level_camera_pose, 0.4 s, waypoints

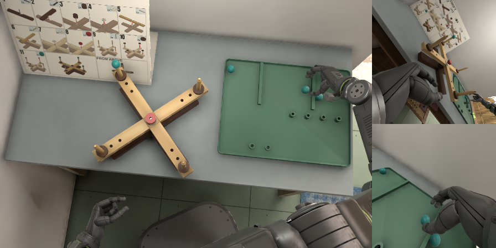R 387 1068 399, -34 94 -2, -7 0 100, 45, tips 12 10 105, 20 68 105, 6 68 105, -8 34 56, -18 33 50. L -174 1023 34, 91 -1 41, 37 -41 -83, 8, tips 12 -25 105, 13 -54 106, 6 -37 62, -8 -33 55, -18 -33 50. Base. Camera 1130, 0 97 25, 100 0 0
R597767350466594498493500600045t500500500i500500500m500500500r500500500l500500500 L456756258591499541537459417008t500500500i500500500m500500500r500500500l500500500 B500500500

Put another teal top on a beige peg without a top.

R596768350466594498493500600045t500499500 Li499500500
